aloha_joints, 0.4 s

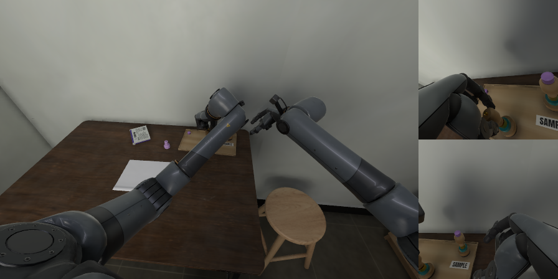R joints 59 31 -49 84 55 -54 69, 699 52 142, -9 62 -78, 100 3 -8, 31, tips 17 13 124, 26 79 125, 6 44 75, -13 40 67. L joints 41 14 -18 83 -10 -107 73, 661 234 96, 1 -1 -100, -54 -84 1, 9, tips 16 -28 123, 25 -63 125, 6 -45 63, -14 -43 56. Torso joints 540. Base. Head 21 41. Camera 129 29 552, 70 26 -66, 35 -94 0
[0.708, 0.241, -0.310, 1.441, -0.180, -1.869, 1.280, 0.09, 0.016, -0.028, 0.123, 0.025, -0.063, 0.125, 0.006, -0.045, 0.063, -0.014, -0.043, 0.056, 1.027, 0.537, -0.849, 1.465, 0.955, -0.951, 1.201, 0.33, 0.017, 0.013, 0.124, 0.026, 0.079, 0.125, 0.006, 0.044, 0.075, -0.013, 0.040, 0.067, 0.540, 0.000, 0.000, 0.000, 0.360, 0.722]

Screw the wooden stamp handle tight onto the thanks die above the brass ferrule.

[0.744, 0.214, -0.311, 1.371, -0.219, -1.917, 1.367, 0.00, 0.024, -0.059, 0.111, 0.022, -0.033, 0.110, 0.006, -0.044, 0.064, -0.013, -0.043, 0.056, 1.027, 0.537, -0.848, 1.465, 0.956, -0.950, 1.200, 0.33, 0.017, 0.013, 0.124, 0.026, 0.079, 0.125, 0.006, 0.043, 0.075, -0.013, 0.040, 0.066, 0.540, 0.000, 0.000, 0.000, 0.362, 0.720]
